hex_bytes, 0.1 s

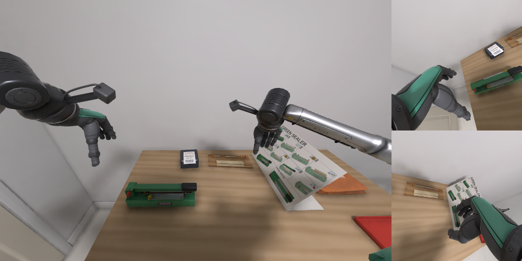R 236 298 396, 0 100 0, 57 0 82, 44, tips 15 17 124, 21 77 125, 4 76 126, -12 76 122, -27 79 109. L -257 228 297, 1 100 1, 20 1 -98, 96, tips 15 12 123, 21 -106 124, 4 -106 125, -13 -107 122, -28 -104 102. Base. Head -12 29. Camera 660, 0 50 87, 100 -1 0

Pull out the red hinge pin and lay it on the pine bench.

80080080080080080088F80080080080080080080080080080080080080080080080080080080080080000080080080080080080080080080080080080080080080081784C7F1800800
